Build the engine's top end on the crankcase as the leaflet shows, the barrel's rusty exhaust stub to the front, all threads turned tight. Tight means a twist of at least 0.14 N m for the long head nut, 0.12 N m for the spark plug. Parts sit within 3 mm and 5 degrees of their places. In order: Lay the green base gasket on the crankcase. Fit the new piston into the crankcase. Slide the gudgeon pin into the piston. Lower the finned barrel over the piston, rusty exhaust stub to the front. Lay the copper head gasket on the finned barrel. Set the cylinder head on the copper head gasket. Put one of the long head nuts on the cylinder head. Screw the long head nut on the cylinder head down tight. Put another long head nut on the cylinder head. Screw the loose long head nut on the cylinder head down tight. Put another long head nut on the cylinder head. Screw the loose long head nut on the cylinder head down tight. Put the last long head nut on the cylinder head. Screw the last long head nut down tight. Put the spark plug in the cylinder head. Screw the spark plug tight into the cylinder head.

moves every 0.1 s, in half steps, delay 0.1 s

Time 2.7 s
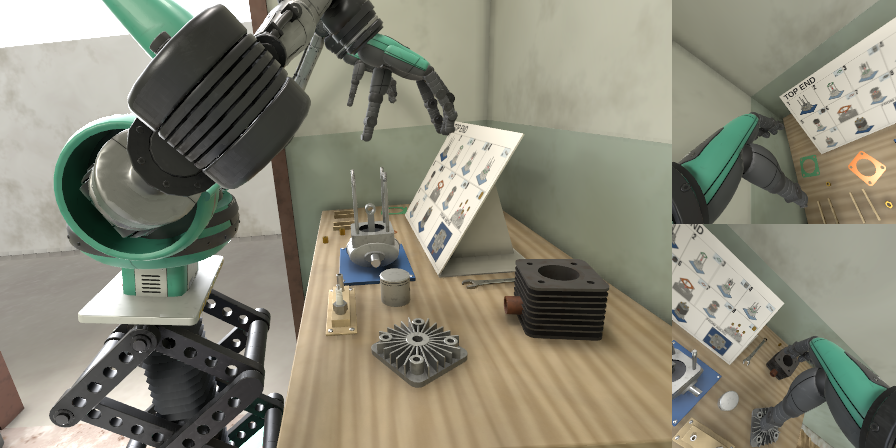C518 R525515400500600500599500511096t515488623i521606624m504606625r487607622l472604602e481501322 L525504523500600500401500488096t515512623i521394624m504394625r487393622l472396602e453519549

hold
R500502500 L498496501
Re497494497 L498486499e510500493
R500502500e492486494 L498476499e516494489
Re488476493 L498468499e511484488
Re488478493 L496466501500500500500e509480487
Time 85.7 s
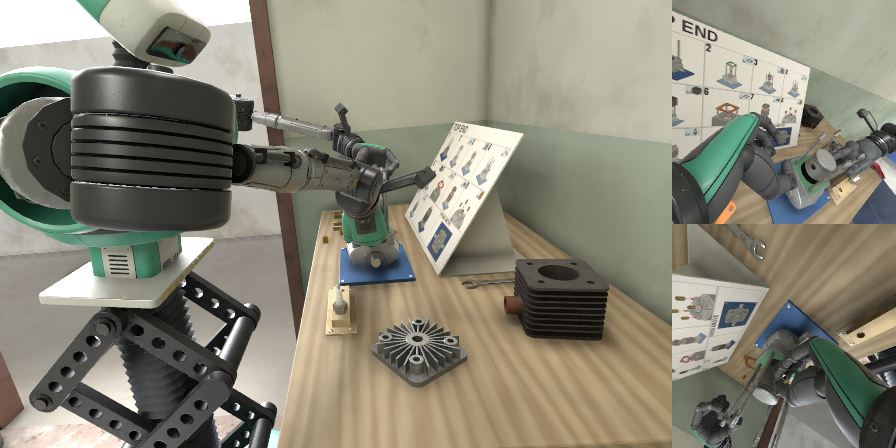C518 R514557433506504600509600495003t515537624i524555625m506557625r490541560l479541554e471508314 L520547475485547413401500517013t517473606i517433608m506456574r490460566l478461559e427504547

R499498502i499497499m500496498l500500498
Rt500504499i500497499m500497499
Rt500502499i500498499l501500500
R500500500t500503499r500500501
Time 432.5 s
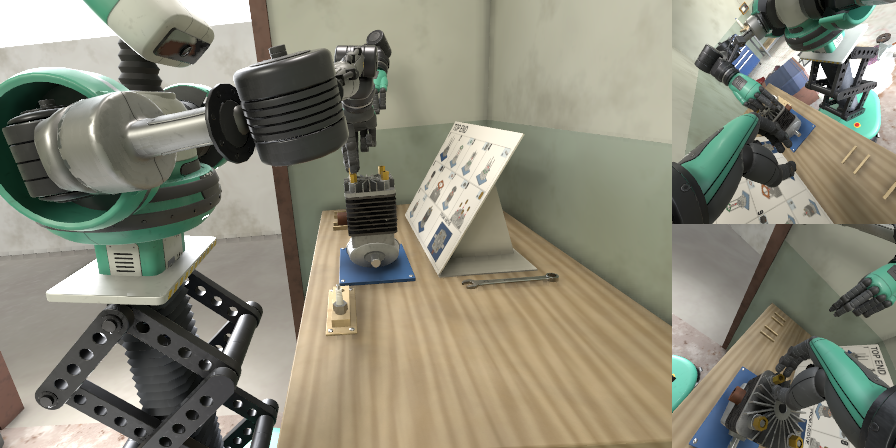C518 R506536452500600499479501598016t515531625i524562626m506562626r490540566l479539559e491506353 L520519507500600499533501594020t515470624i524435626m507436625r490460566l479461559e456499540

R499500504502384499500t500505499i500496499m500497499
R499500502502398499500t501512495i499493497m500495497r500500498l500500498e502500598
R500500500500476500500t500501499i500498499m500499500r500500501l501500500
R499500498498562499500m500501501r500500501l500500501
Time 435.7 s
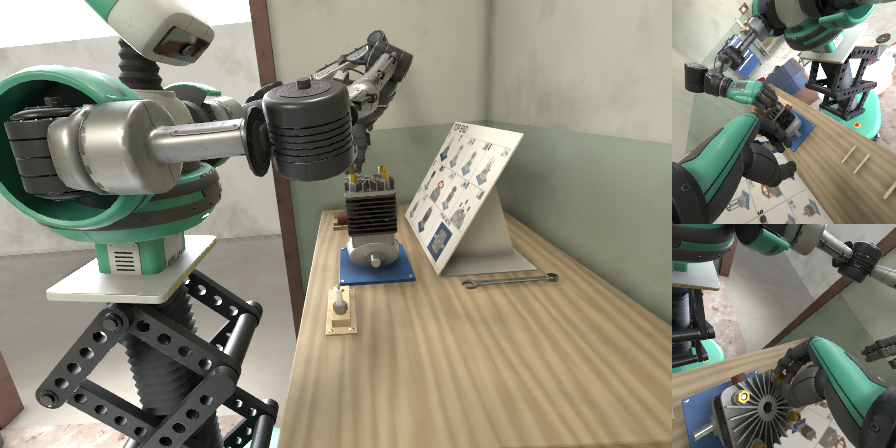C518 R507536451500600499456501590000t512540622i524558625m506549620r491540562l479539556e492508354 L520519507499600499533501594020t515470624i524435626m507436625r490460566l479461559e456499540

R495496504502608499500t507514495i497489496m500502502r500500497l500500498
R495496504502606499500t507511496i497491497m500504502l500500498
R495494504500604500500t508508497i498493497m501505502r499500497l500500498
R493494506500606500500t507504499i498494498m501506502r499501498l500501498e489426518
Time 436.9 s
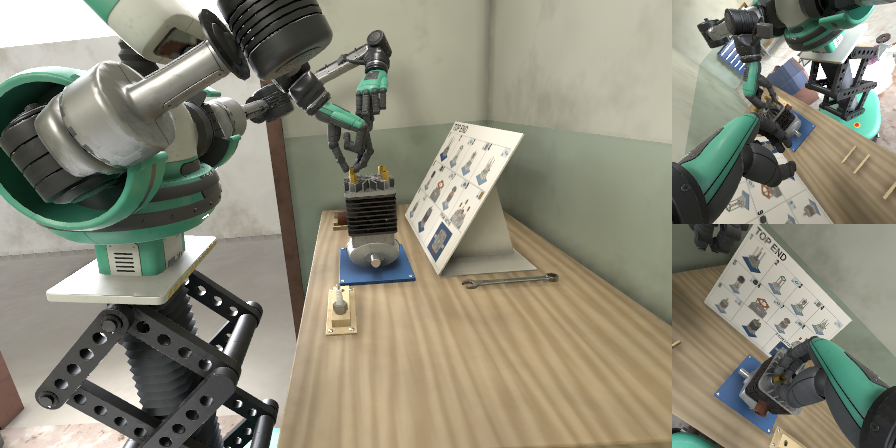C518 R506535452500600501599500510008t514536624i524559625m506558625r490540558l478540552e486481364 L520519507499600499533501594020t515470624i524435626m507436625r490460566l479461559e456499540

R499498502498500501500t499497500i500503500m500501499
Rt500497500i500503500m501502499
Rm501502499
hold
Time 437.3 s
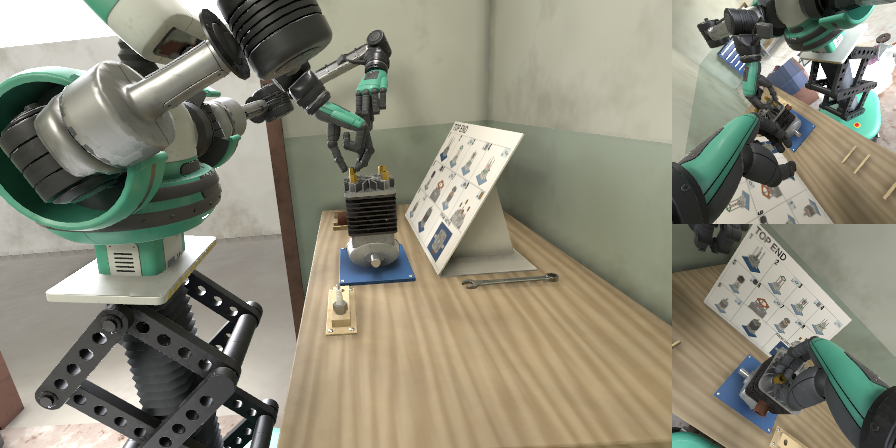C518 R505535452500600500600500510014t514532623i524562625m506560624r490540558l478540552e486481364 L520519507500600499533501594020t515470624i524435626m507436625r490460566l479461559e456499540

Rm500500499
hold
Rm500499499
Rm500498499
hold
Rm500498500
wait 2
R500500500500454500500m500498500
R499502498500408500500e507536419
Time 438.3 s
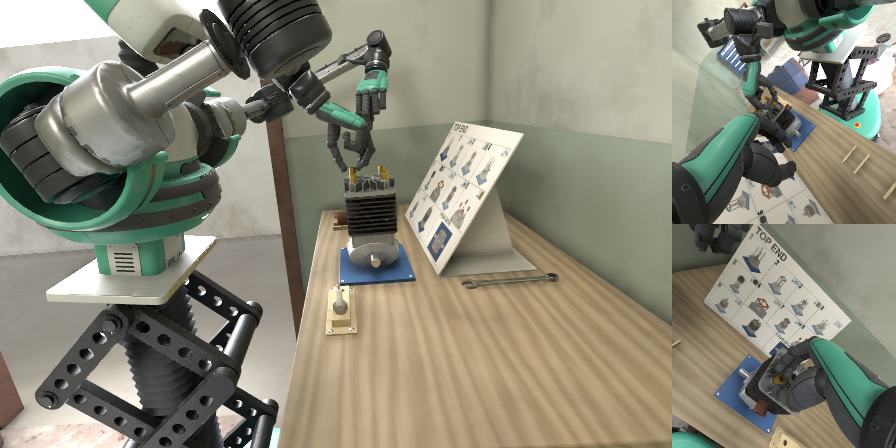C518 R505535452500600500599500513016t514531623i524563625m506561623r490540558l478540552e487482361 L520519507500600499533501594020t515470624i524435626m507436625r490460566l479461559e456499540

R501502496502386499500
R503502495502384499500
R503502497502388499500m499499499e504558451
R504502499502392499500
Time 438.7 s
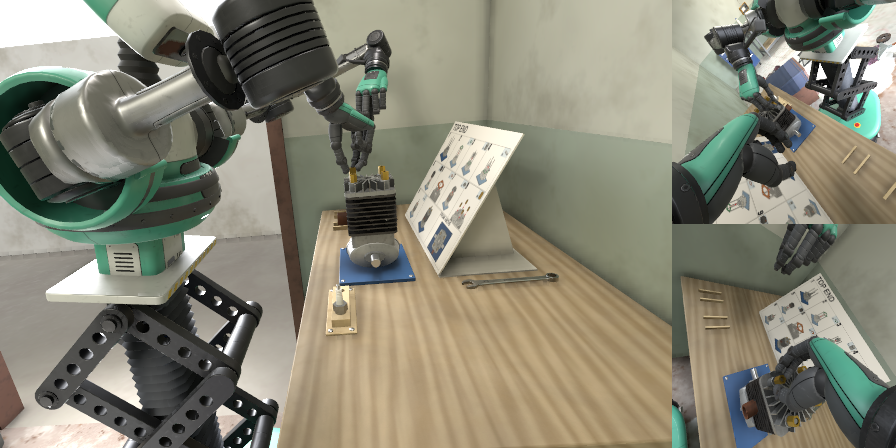C518 R506536452499600499567501574015t514531623i524563625m506560623r490540558l478540552e488491349 L520519507500600499533501594020t515470624i524435626m507436625r490460566l479461559e456499540

R504500501502394499500
R504500501502394499500t501498501m501504503r500500504l501499503
R502502501500392500500t501503501i500496500m501500503r500500508l501499508
R502502501500388500500
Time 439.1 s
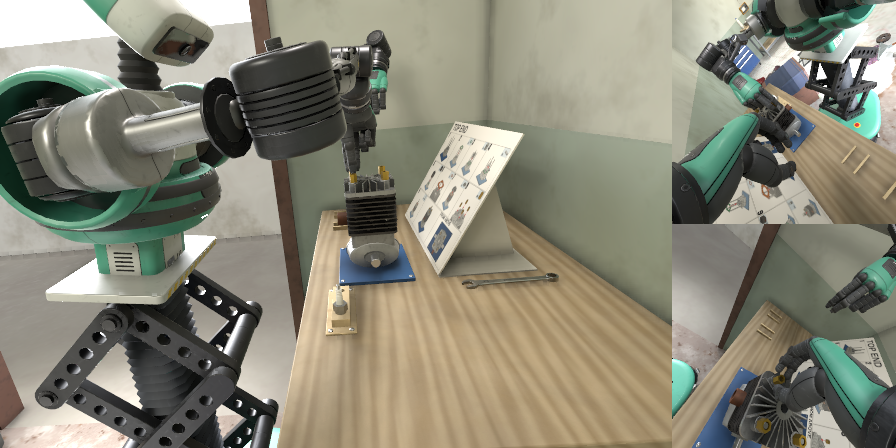C518 R506536452500600500487500599017t514530624i524563625m506561624r490540560l479539553e491506352 L520519507500600499533501594020t515470624i524435626m507436625r490460566l479461559e456499540

R501500502500386500500t501505500i500496500m500496500e512518595
R499500502500384500500t501505499i499498500m500497499
R498498501502442499500t501513496i498494498m499494497r500500498l500501498
R500500500499532498500t502520492i498490496m499491495r500500497e498496467
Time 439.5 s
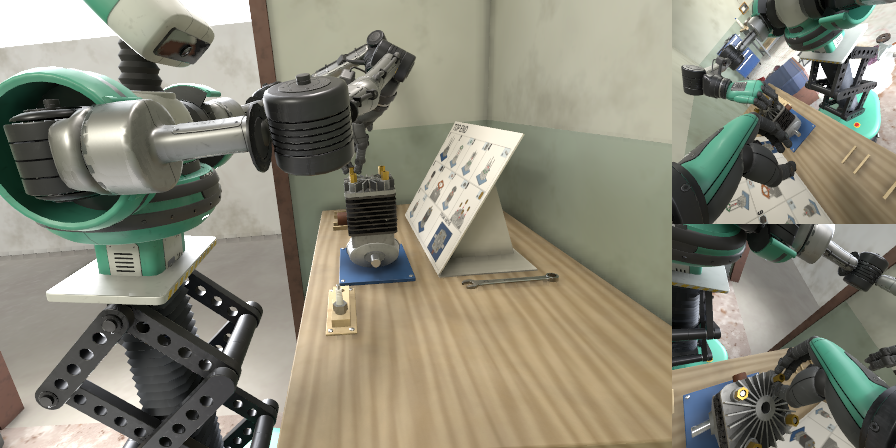C518 R507536452500600500424500566009t515535624i524560626m506558625r490540566l479539559e493508367 L520519507500600499533501594020t515470624i524435626m507436625r490460566l479461559e456499540

R501500496499594498500r500500497l501500497
R499498496499614498500i499490497m500496499r500500497l501501498
R496496499500614500500i498489496r500500497l501501498e484462413
R494494502502610499500t505516494i497488496r500500497l500500498
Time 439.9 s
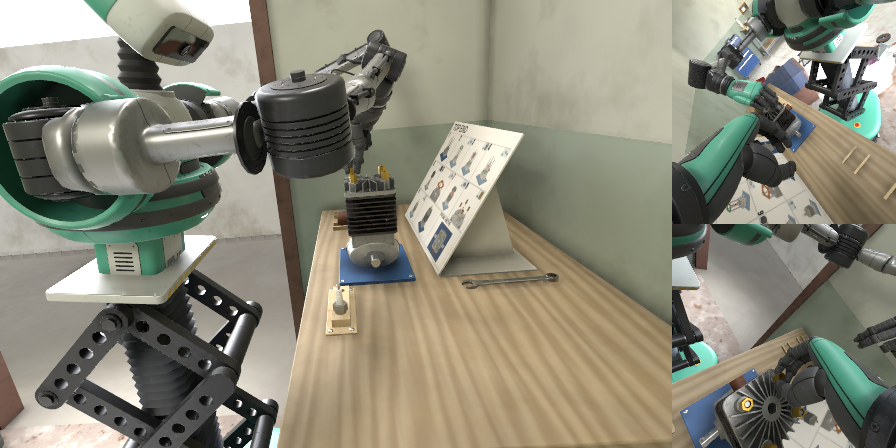C518 R507536451500600499462501592001t513539623i524559625m505551622r490540562l479540556e492507355 L520519507499600499533501594020t515470624i524435626m507436625r490460566l479461559e456499540

R495494504502606499500t506513496i498491497m500499500r500500497l500500498
R495494504502602499500t507511497i498493498m500501501l500500498
R495494504501602498500t507509497i499495498m500502501r500501498l500501498e488430508
R493492506501604498500t507506498i499496498m501503501r500501498l500501498
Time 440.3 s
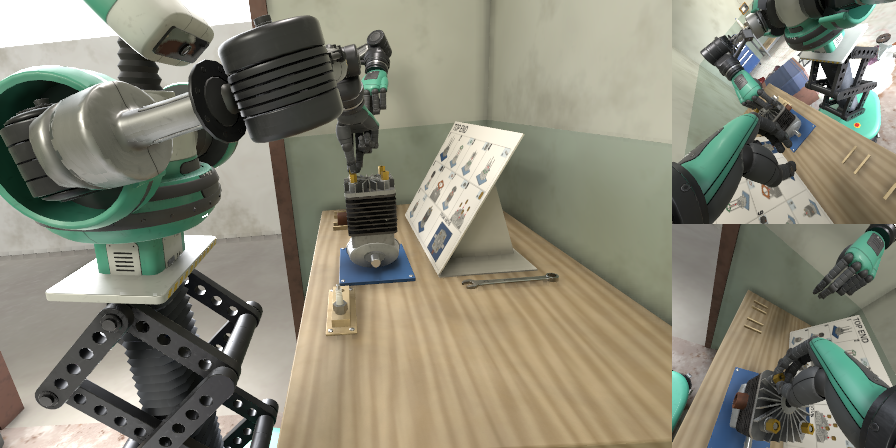C518 R506536451499600500546501589001t512539623i524558625m505550622r490540559l479540553e487492346 L520519507499600499533501594020t515470624i524435626m507436625r490460566l479461559e456499540

R493492506499608498500t506503500i499497499m501504502e490428557
R494492508500612500500t506502500r499502500e491436582
R495492510499600498500t504502500m500502501r500501501l500500501e491452590
R496494507499524496500t500502499i500499499m500500499e497486526
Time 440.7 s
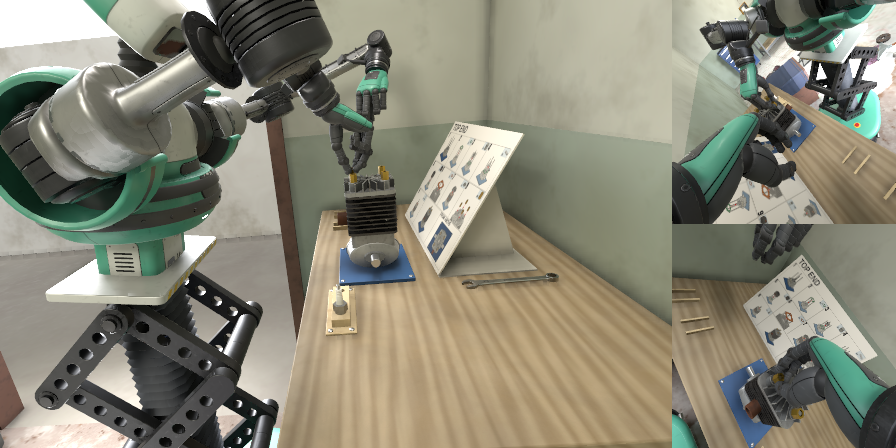C518 R506536451499600500595501531005t515536624i524559625m506554624r490542557l478541552e486480360 L520519507499600499533501594020t515470624i524435626m507436625r490460566l479461559e456499540

R500498506499438498500t496501499i500500499r500499500l501500500
R501498502502394499500t497500499i500501500r500499499l500500499
R501500502502388499500t498499499i500502500m500499499e505556427
R499500502501392498500t499499499i500503500m500500499
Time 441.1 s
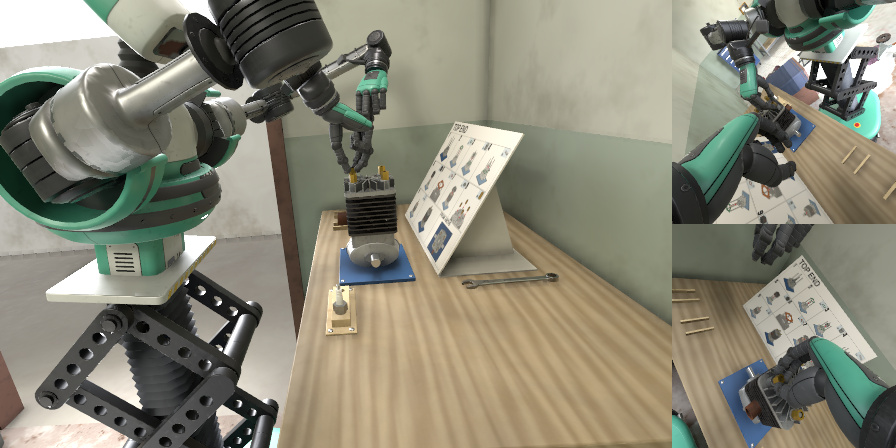C518 R506536451499600500581501558007t513535624i524559625m506555624r490541558l479541552e487485352 L520519507500600499533501594020t515470624i524435626m507436625r490460566l479461559e456499540

R501500502501396498500t500496500i500505500m500506500r500500501l500500501
R502502499499398498500t502495501i500504501m500509501r500499504l501498503
R504502499499396498500t503495501i500502501m500510502l501498505
R502502499500394500500t502504501i500496501m500504502r500500508l501499507
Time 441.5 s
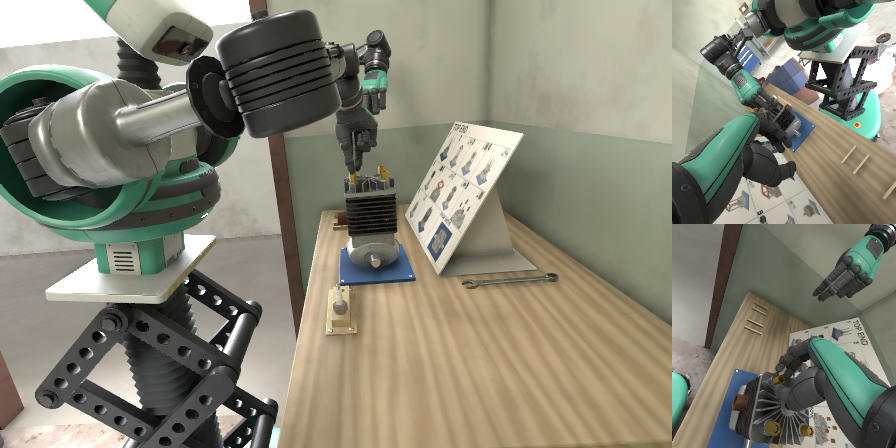C518 R506536452500600499510501600018t513531624i524565625m506562624r490540560l479540554e490501348 L520519507500600499533501594020t515470624i524435626m507436625r490460566l479461559e455499540

R502502501500388500500i500494500m500501501
R501502502500384500500t500506500i500494500l500500503e513524592
R499502502500384500500t501513496i499492497m500492497r499500500l500500499
R498500501500426500500t503524490i497487495m500486495r500500497l500500497
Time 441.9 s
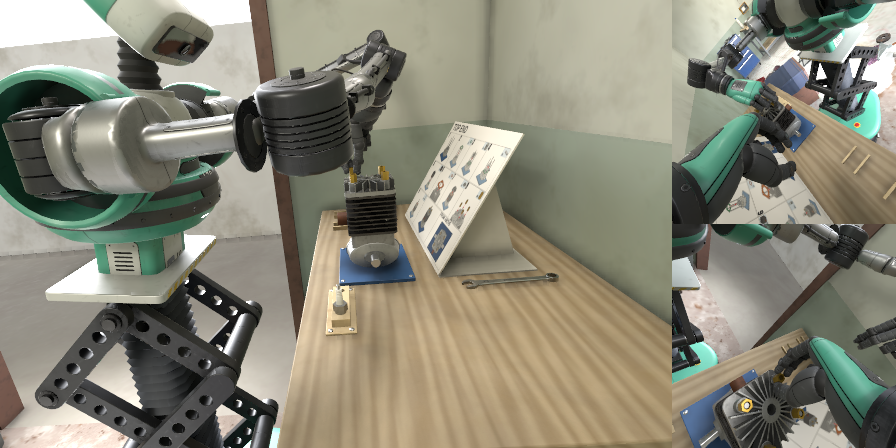C518 R507536452500600500443500582013t515535625i524560626m506565626r490541566l479539560e492507360 L520519507500600499533501594020t515470624i524435626m507436625r490460566l479461559e456499540

R500500500500514500500t504530485i497485493m500485493r500500497
R500498500499584498500t503527487i497487494m500492496r500500497l501501497e498490417
R498496499499612498500t502524490i497486495m500496499r500500497
R496496501499614498500t502519492i497488496m499497499r500500497l501501498
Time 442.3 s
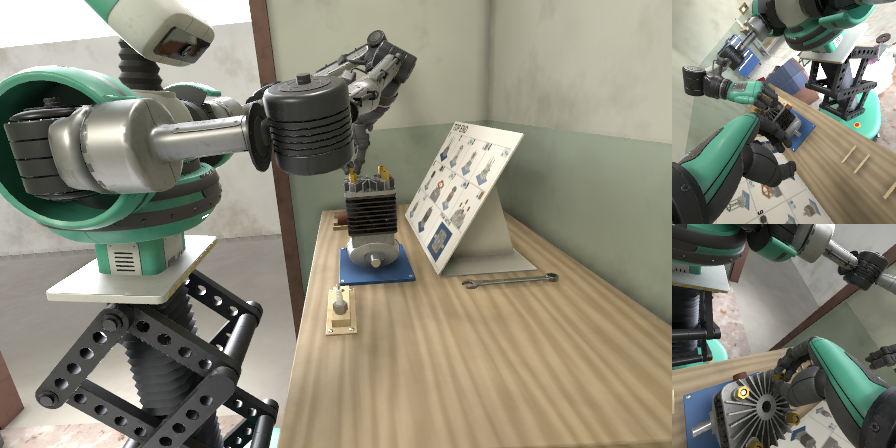C518 R507537452499600500440500580002t516539623i525558625m506555622r490540563l479539556e492507361 L520519507500600499533501594020t515470624i524435626m507436625r490460566l479461559e456499540

R495496504502610499500i497489496r500500497l500500498e479444431
R497496503502606499500t502514495i497492497m500499500r500500497l500500498
R497494503502604499500t503511496i498494498m500501500l500500498
R497494505500602500500t503509497i498495498m501502500r500501497l500501498
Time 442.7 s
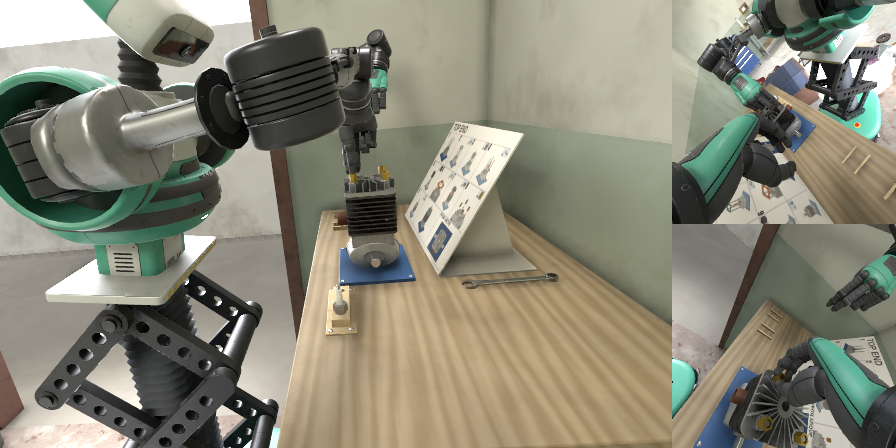C518 R506537451499600500525500597003t514538624i524557625m506556623r490540559l479540553e488494345 L520519507500600499533501594020t515470624i524435626m507436625r490460566l479461559e456499540

R497494505499604498500t503508498i499496499m500501501
R497492505499608498500t503509497i499495498l500501499
R497492505499612498500t504512496m500498499r499501499l500501499e490438578
R497494505499612498500t503509497e487444598
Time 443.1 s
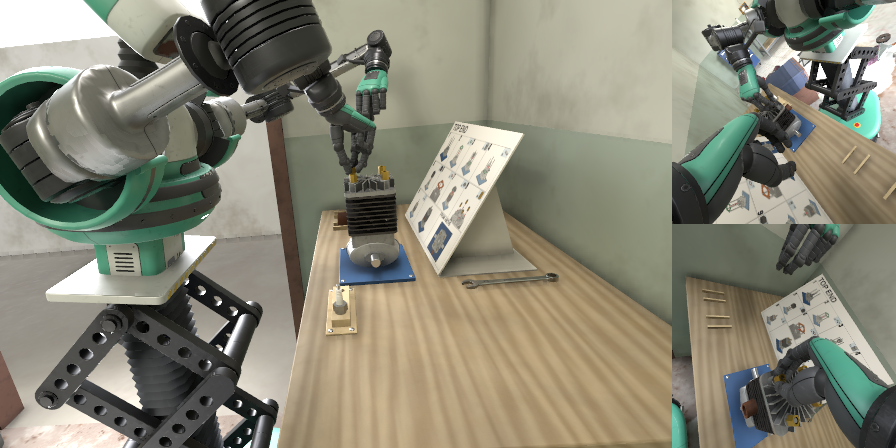C518 R505536451499600500579501561005t513537624i524557625m506558624r490541557l478541552e486484351 L520519507499600499533501594020t515470624i524435626m507436625r490460566l479461559e456499540

R499494504499578498500t501503499i499499500m500498499r500501500
R499494504499534498500t500499500i500501500m500499500r501499500l500499501
R501494502t500498500i500502500m500500499
Rt500498500i500503500m500501499
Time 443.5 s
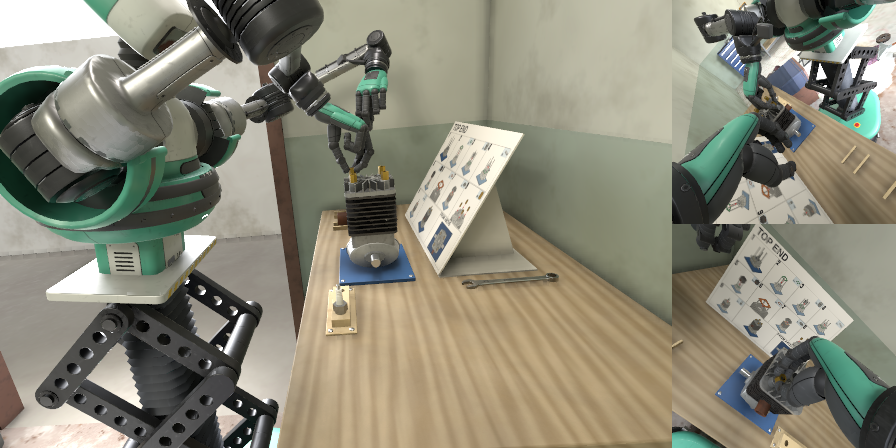C518 R505536452500600501600500510007t513537624i524557625m506560625r491541556l478541551e484476364 L520519507500600499533501594020t515470624i524435626m507436625r490460566l479461559e456499540

R500498500498500499500t500498500i500503500m500501499
Rt501495500i500505500m500504500r500500501
Rm500505501r499500503l500500502
Rt501496500m501505501r499499503l501498505
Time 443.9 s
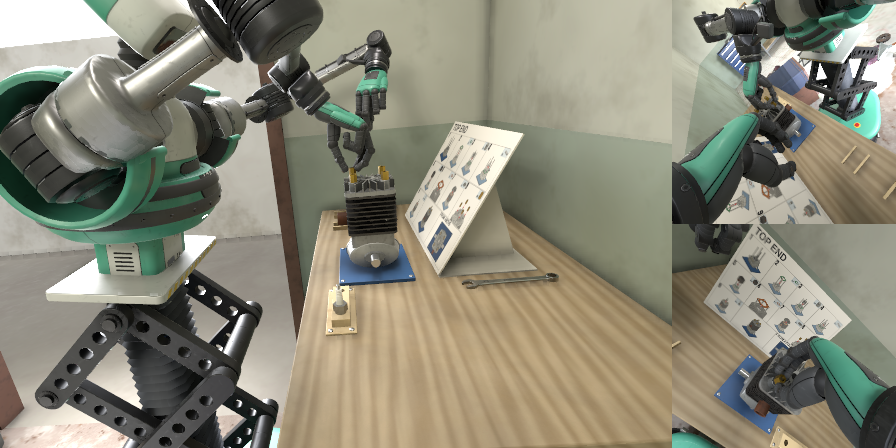C518 R505535452500600500600500510015t513533624i524562625m506563624r491541557l478541552e484476365 L520519507500600499533501594020t515470624i524435626m507436625r490460566l479461559e456499540

Rt501498501i500502501m501501501r500499506
Rm500498501l500500503
Rm500498500l500500503
Rr500500502
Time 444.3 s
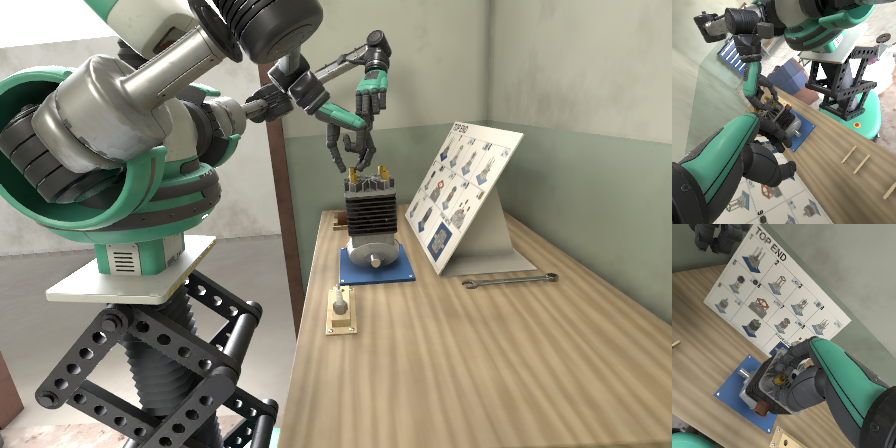C518 R505535452500600500600500510020t514530624i524564626m506565625r491540563l478539557e484476365 L520519507500600499533501594020t515470624i524435626m507436625r490460566l479461559e456499540

Rr500500502
Rl501500501
Rr499501501
hold
R500498500500496500500r500500501
R500500500500462500500
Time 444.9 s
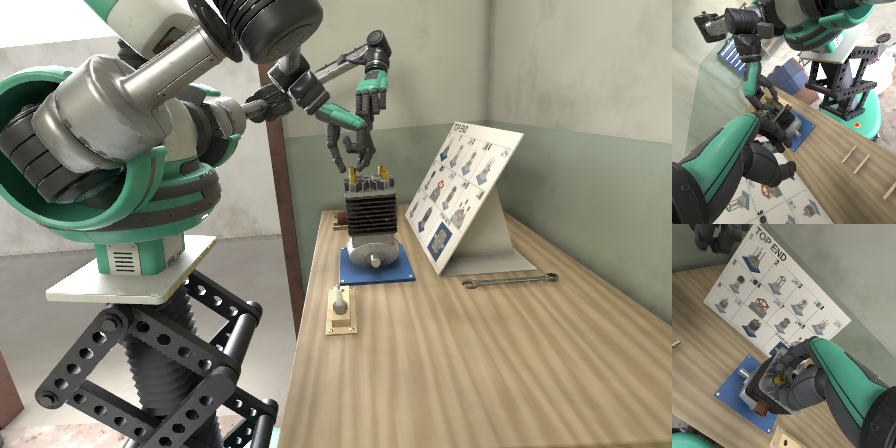C518 R505535452500600500599500510020t514530625i524564626m506564625r490540566l479539559e484476365 L520519507500600499533501594020t515470624i524435626m507436625r490460566l479461559e456499540

R501500498500418500500e507530427
R503502495500394500500
R503502495500390500500
R503502497502392499500e508562443
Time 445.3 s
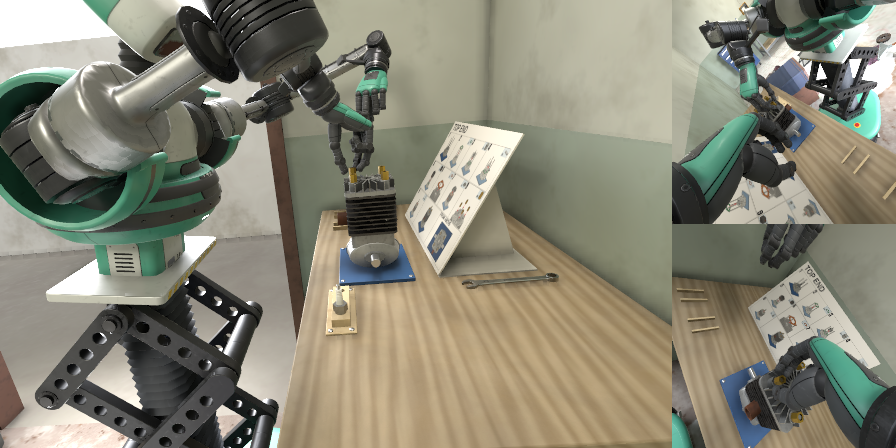C518 R506536452500600499578501563020t514530625i524564626m506564625r490540566l479539559e486482353 L520519507500600499533501594020t515470624i524435626m507436625r490460566l479461559e456499540

R504502499502396499500
R504500501502398499500
R502500501502396499500e523592520
R502502501500394500500t501505500i500495500m500497501
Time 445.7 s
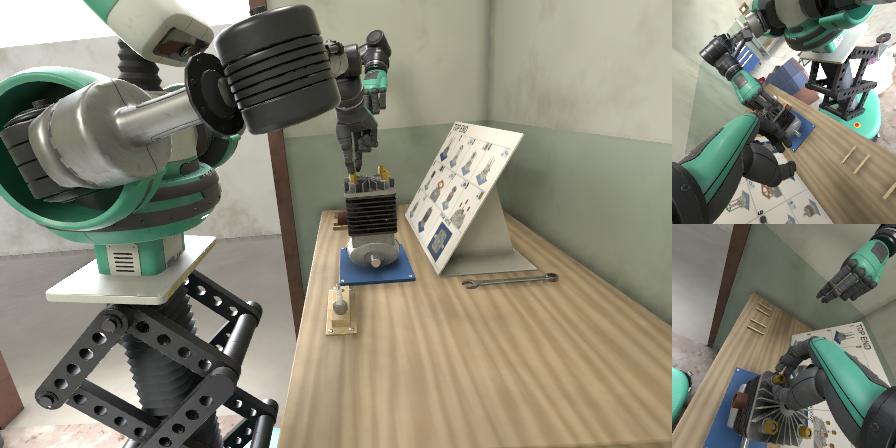C518 R506536452500600499514500599020t514530625i524564626m506564625r490540566l479539559e488495346 L520519507500600499533501594020t515470624i524435626m507436625r490460566l479461559e456499540

R504504499500390500500t501506500i500494500m500495501
R502500501500386500500i500494500m500495500
R499500502500384500500t500506499i499496499m500497499
R499500502500410500500t500501499i499497499m500498499e501494587
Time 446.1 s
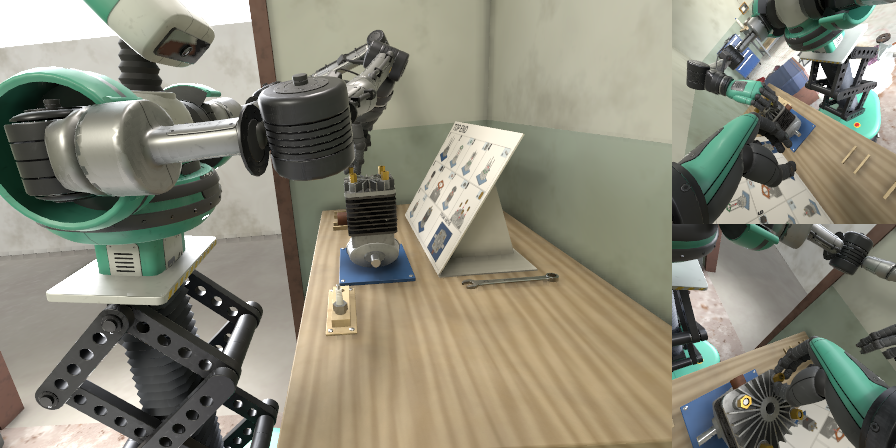C518 R507536452500600500430500572009t515535625i524560626m506559625r490540566l479539559e493509365 L520519507500600499533501594020t515470624i524435626m507436625r490460566l479461559e456499540

R500500500500494500500t500501500i499497499m500498500
R501500498499574498500
R500498494499610498500t500504499e492488398
R498498494500614500500t501507498i499495499m500498499r500501498l500500499
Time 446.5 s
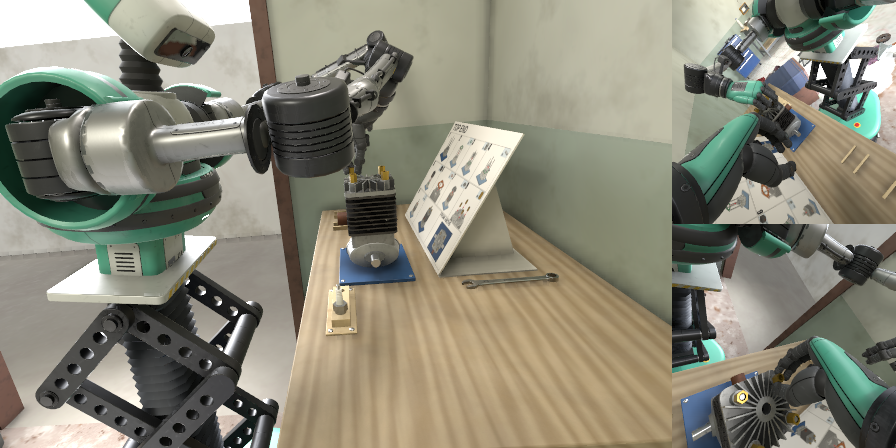C518 R507536452500600500445500584008t515535625i524559626m506557625r490540566l479539559e492509362 L520519507500600499533501594020t515470624i524435626m507436625r490460566l479461559e456499540

R496496499502612499500t501508497i499495498m500498498r500500497l500500497
R497498503502608499500t501504499i499496499m500498499e481442445
R497496503502604499500t502503499m500499499r500500497l500500497
R496494501502602499500t503506498
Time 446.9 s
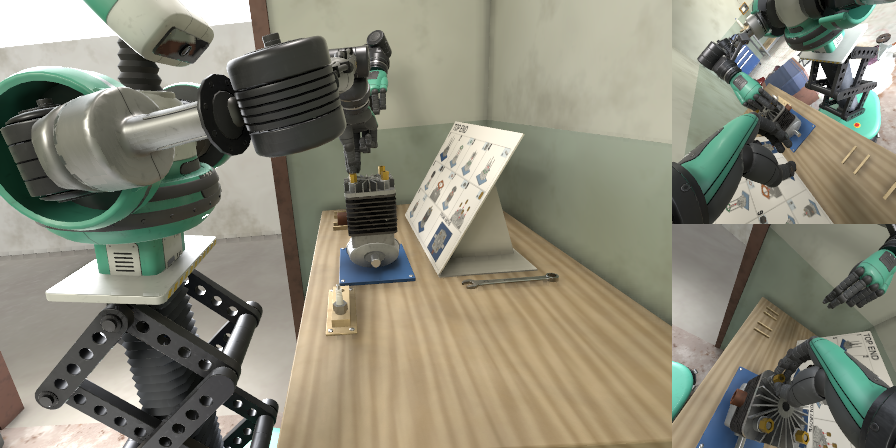C518 R506536452499600499521501598007t514535624i524558626m506557625r490540563l479539557e489501347 L520519507499600499533501594020t515470624i524435626m507436625r490460566l479461559e456499540

R495494504502604499500r500500497l500501498
R495494504499608498500r500501498e490426549
R497494505499612498500i500497499m500497499l500501498
R497494505499614498500t501508498i500496498m499494498r500500498
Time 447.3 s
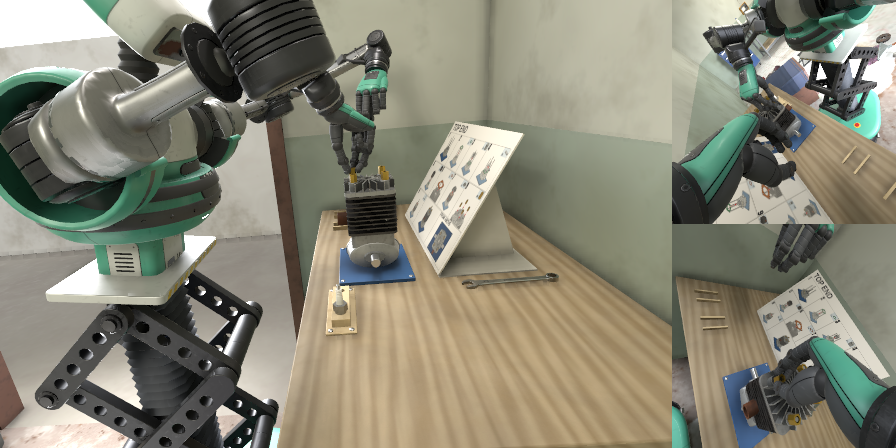C518 R506536452499600500583501556007t516536624i523557626m506559625r491541560l478540554e487487350 L520519507500600499533501594020t515470624i524435626m507436625r490460566l479461559e456499540

R499496502499558498500t501504499i500498499m500497499r500500499
R498498501499468498500t501500500i500501501m500500499r500499501l500500501e499506477
R499500498499408498500t501499500i500503501m501501500
R501500498499390498500t500498500i500504501m500501500r500500501
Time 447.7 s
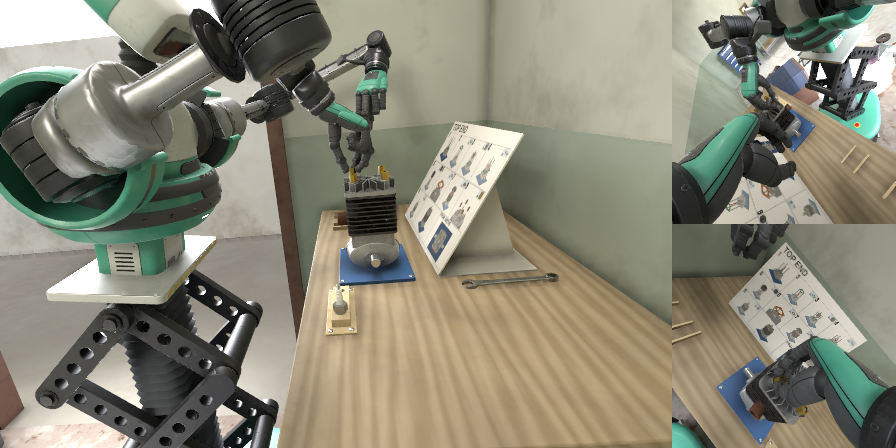C518 R505536452499600500591501543008t515536624i524557626m506561626r491540560l478541554e486482358 L520519507500600499533501594020t515470624i524435626m507436625r490460566l479461559e456499540

R503502497499390498500t500497500i500504500m500502500
R504502499502394499500t500496500i500504500m500503500e507562460
R504502501502398499500t500496500i499504500m500503500
R506502500502398499500t500498500i500504500r500500502l500500501
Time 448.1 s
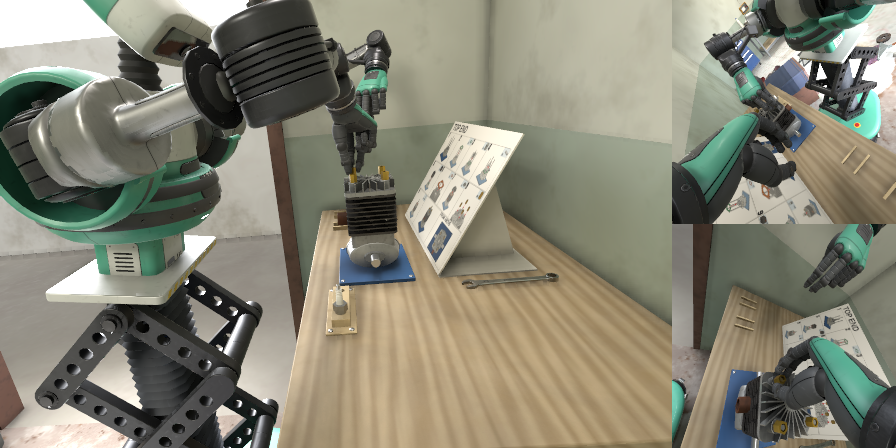C518 R506536452500600499526500597016t516532624i523562626m507563626r491540560l478541554e488497346 L520519507500600499533501594020t515470624i524435626m507436625r490460566l479461559e456499540

R504502499500396500500t499503501i500495500m500496500r499500506l501498505
R502502499500390500500t499504500m500494499
R501502502500386500500t500505500e515530585
R501502502500384500500t501508497i499495498m500496498r500501500
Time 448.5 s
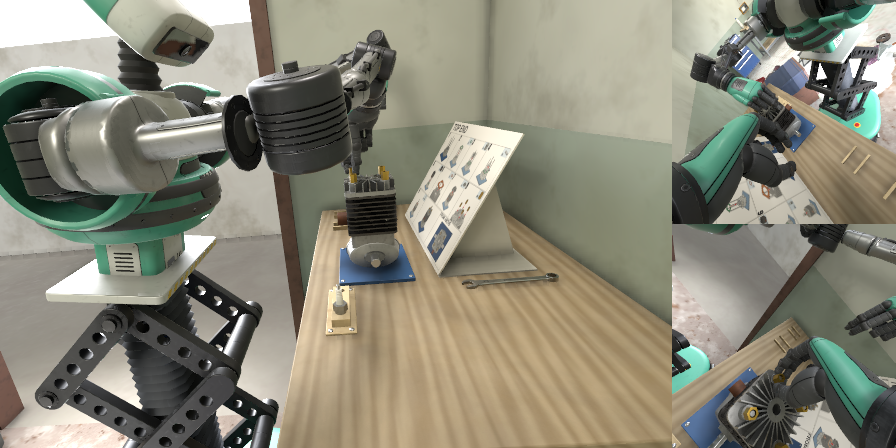C518 R507536452500600500450500587010t515534624i524559626m506559625r490540566l479539559e492507358 L520519507500600499533501594020t515470624i524435626m507436625r490460566l479461559e456499540

R501498502500398500500t501514496i499492497m499495498r500500497l500500498
R500500500500476500500t501514495i498491496m499494498l501500497e501498523
R499498498499562498500t501515494i498490496m500495498r500500497
R499498496499608498500t501512495i498493497m500499499r500500497l501501497
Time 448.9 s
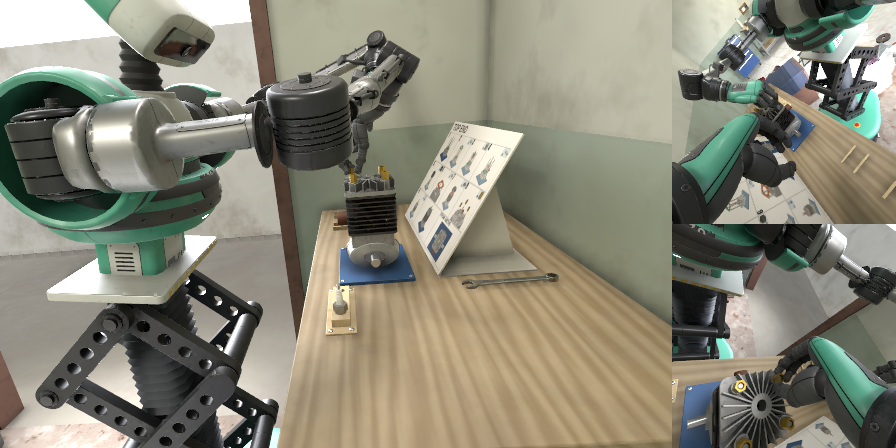C518 R507537452500600499434500575003t514538623i524558625m506554623r490540563l479539557e493508363 L520520508499600499533501594020t515470624i524435626m507436625r490460566l479461559e456499540

R497496497502616499500t503507498i499494498m500501500r500500497e485470402
R496496499502612499500t504508498i499493498m500499500r500500497l500500498
R496496501502608499500t505512496i498491497m500497499r500501497l500500498
R494496502502604499500t505514495i498490497m500495498l500500498
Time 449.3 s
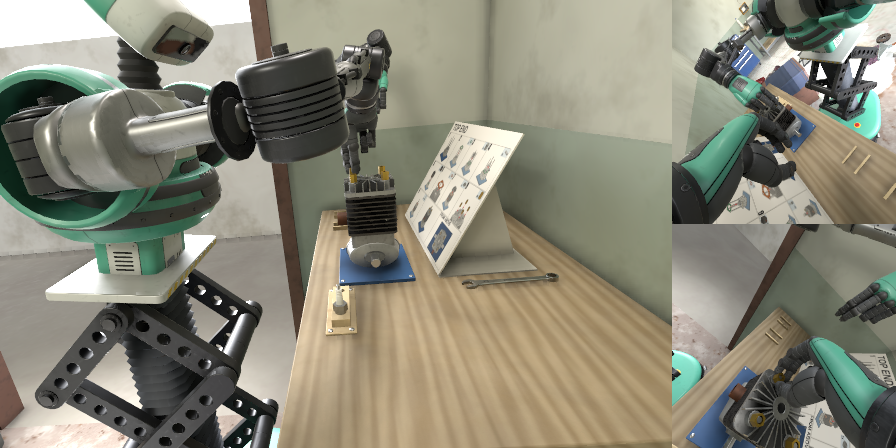C518 R507537451500600499499501600004t513537623i524558625m506555623r490540560l479539554e490502349 L520519507500600499533501594020t515470624i524435626m507436625r490460566l479461559e456499540

R494494502500600500500i498491497r500501497l500501498e484426494
R493494504500602500500t505512496i499492497m500498499
R493492506499606498500t505510497i498493497r500501498l500501499
R493492506499610498500t505508498i499494498m501500500l500501499e490432570
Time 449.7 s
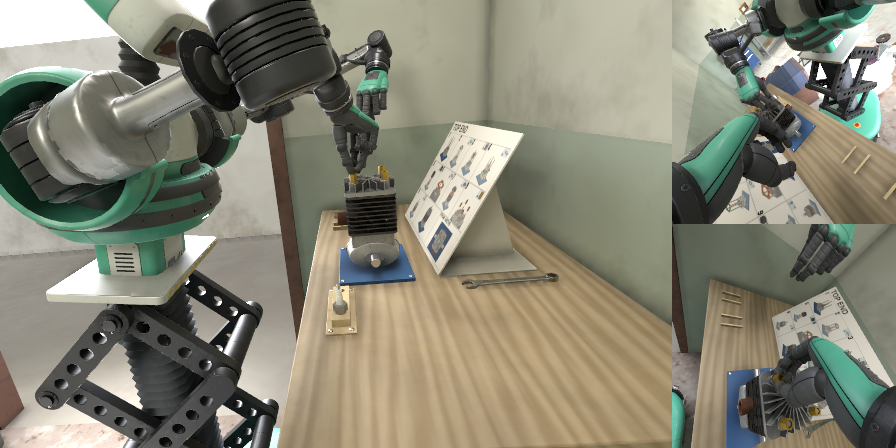C518 R506537451498600500567501574003t513537623i524557625m506553623r490541557l479540552e487489347 L520519507499600499533501594020t515470624i524435626m507436625r490460566l479461559e456499540

R494490508499614498500t506507498r500501499l500501499e488436591
R494490508499594498500t503504499i499497499m500499500
R494492508499552496500t500501500i499500500r500499500l500499501
Rt500499500i500501500m499499499l500499501
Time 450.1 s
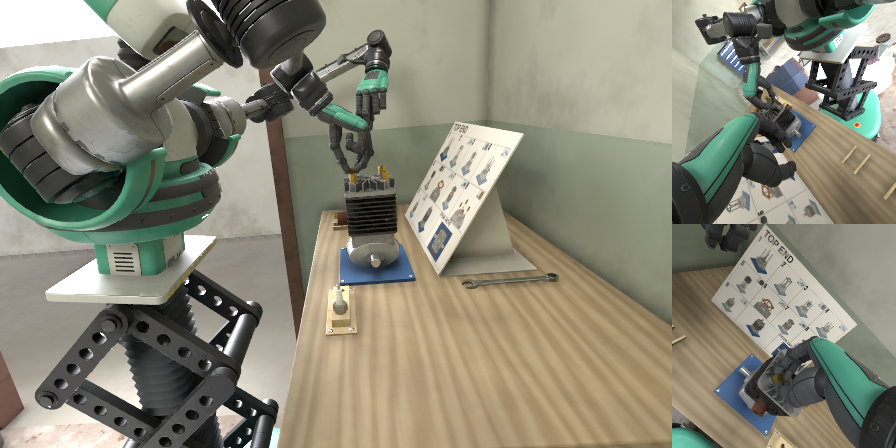C518 R506536451499600500599501513005t513537624i524558626m506556625r490542556l478541551e485478362 L520519507499600499533501594020t515470624i524435626m507436625r490460566l479461559e456499540

Rt500499500i500501500m500500499
Rt500498499i500502499m500500498
Rt500497500i500503500m500500499
Rt501495500i500504500m500504499r500500503l501500502
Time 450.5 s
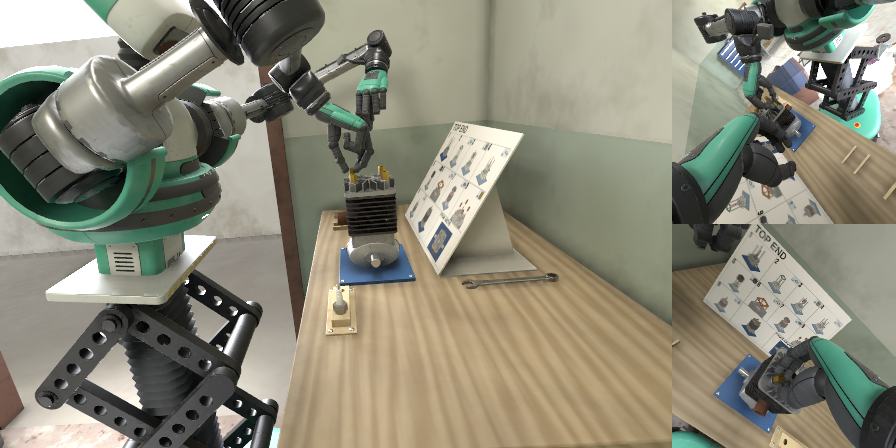C518 R505536452500600500600500510009t512535623i524560625m506559624r490541556l478540552e485477365 L520519507499600499533501594020t515470624i524435626m507436625r490460566l479461559e456499540

Rt502496501m501505500r500499503l501500503
Ri500502500m501506500r500499507l500499503
Rt501498501m501504501l500499505
Rt501499500m500502501
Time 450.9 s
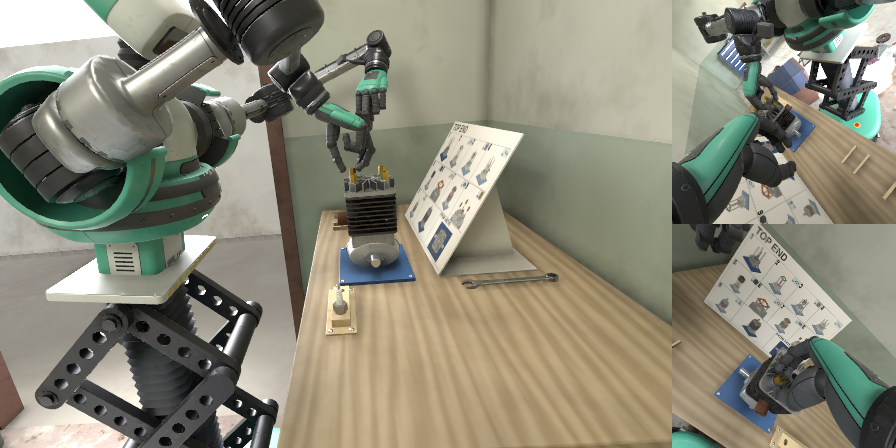C518 R505535452500600500599500510019t514530624i524564625m506565624r490540562l478540555e485477365 L520519507500600499533501594020t515470624i524435626m507436625r490460566l479461559e456499540

Rm500499501r500500502l501500504
Rr500500502
hold
hold
R502500499500454500500
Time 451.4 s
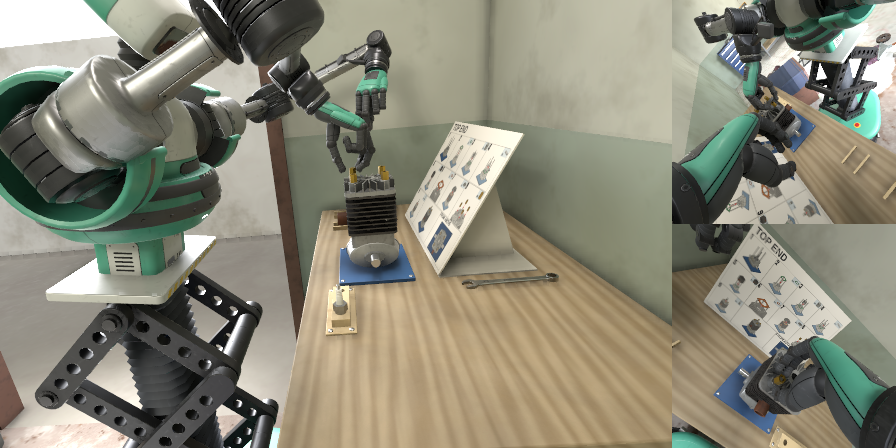C518 R505535452500600500599500510020t515529624i524564625m506564626r490540566l479539560e485477365 L520519507500600499533501594020t515470624i524435626m507436625r490460566l479461559e456499540

R501500498500408500500e508534416
R503502495502388499500
R503502495502388499500
R503502497502392499500
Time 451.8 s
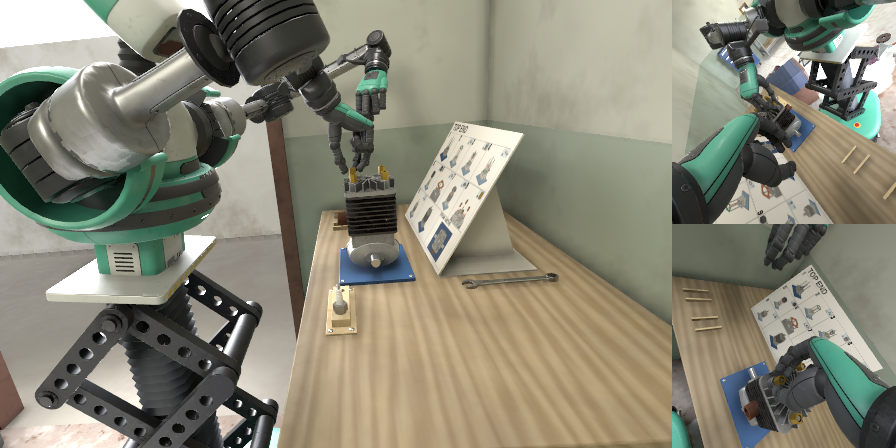C518 R506536452500600499568501573020t515529624i524564625m506564626r490540566l479539560e487486349 L520519507500600499533501594020t515470624i524435626m507436625r490460566l479461559e456499540

R504502501502396499500
R502502501502398499500
R502502501500396500500e520582525
R502500499500394500500t500504500i499495500m500494500
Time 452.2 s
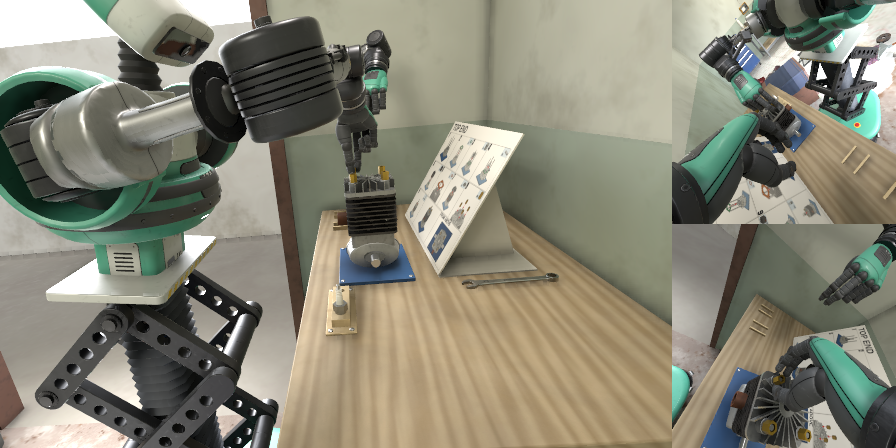C518 R506536452500600499500501600020t515529624i524564625m506564626r490540566l479539560e490502348 L520519507500600499533501594020t515470624i524435626m507436625r490460566l479461559e456499540

R502502499501388502500
R502500501500386500500t500504500i500495500m500494500
R501500504500384500500t500504500i500499500
R499500502502426499500t501505498i499496498m500497498l500500499e501496573
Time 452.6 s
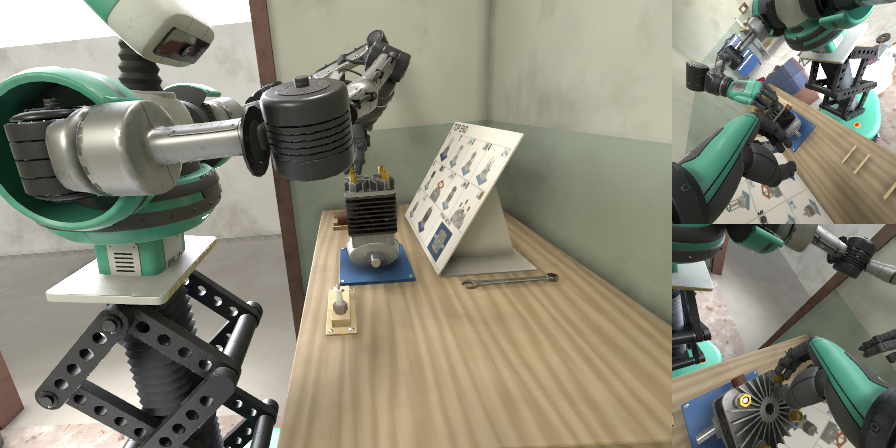C518 R507536452500600500427500569010t515534624i524560626m507558626r490540566l479539560e493509366 L520519507500600499533501594020t515470624i524435626m507436625r490460566l479461559e456499540

R498500501500514500500t501513495i498491497m499493496r500500498l500500497
R501500496498584499500i499493498m499495497r500500497e498492417
R498498494499612498500t501512496l501500497
R498496499501614498500i499493498r500500497l501501498
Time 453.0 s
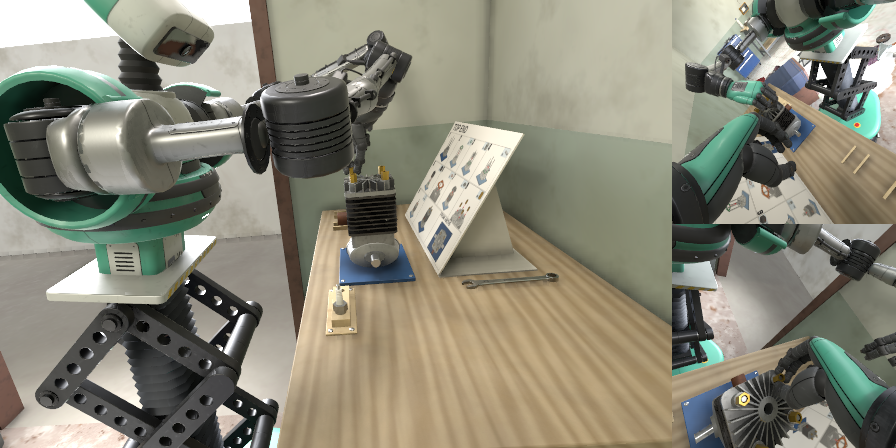C518 R507537452500600499458501591004t514537623i524559625m506554623r491540563l479539557e492507356 L520519507499600499533501594020t515470624i524435626m507436625r490460566l479461559e456499540

R498496501502610499500t504511497i498491497m500495498r500500497l501501498e483454428
R496496501502606499500t504514495i498490496m500494497r500500497l500500498
R494496502500604500500t505516494i498490496m500494497r500500497l500500498
R492494502500604500500t505517494i498489496m500495498l500500498
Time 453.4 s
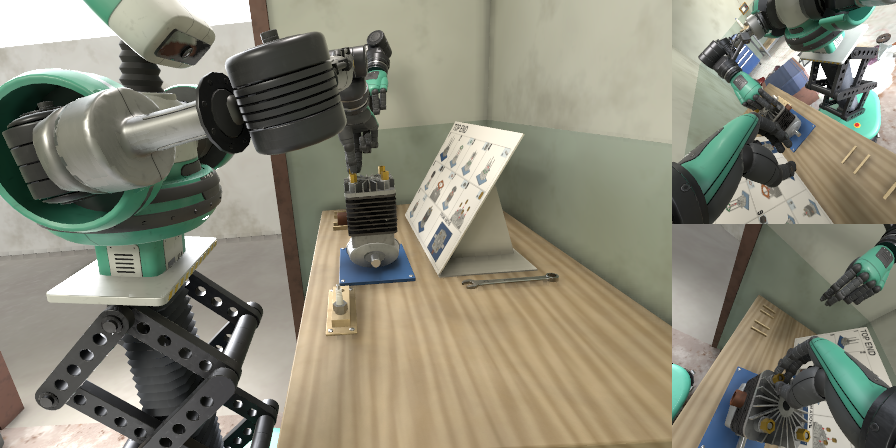C518 R507537451500600499525501597002t513537623i524558625m506552622r491540560l479540554e489500346 L520519507499600499533501594020t515470624i524435626m507436625r490460566l479461559e456500540

R493494504502606499500r499501498l500501498e489428533
R493492506502610499500t507514495m500498500r499501498e492432557
R493492506500612500500t508511497i498492498m500500501l500501498e493438581
R494492508499604498500t506507498i498494498m500501501r500501499e493452590
